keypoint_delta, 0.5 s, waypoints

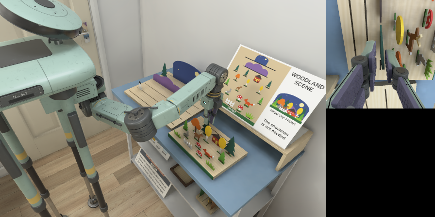R 214 698 768, 0 100 0, -81 0 -59, 12. Base. Camera 824, 1 63 77, 100 -1 0

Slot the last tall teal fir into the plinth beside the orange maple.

R480433553499499500500499500 B500500500
